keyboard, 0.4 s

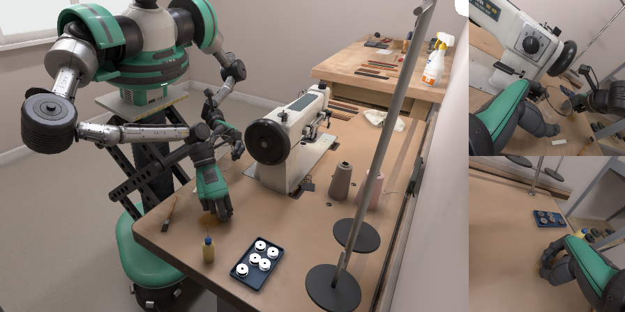R -17 569 610, 17 98 5, 28 0 -96, 16, tips 15 32 124, 23 60 125, 6 66 125, -10 40 62, -21 39 56. L -29 494 800, -23 30 -92, -97 0 24, 63, tips 16 -5 124, 20 -82 125, 4 -84 125, -13 -83 121, -28 -80 109. Camera 585, 1 54 84, 100 -2 0

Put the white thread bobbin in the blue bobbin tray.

R> r11 x15 thumb 0 -1 1 ring 0 0 -2 little -1 0 -2 L> x14 thumb -1 0 1
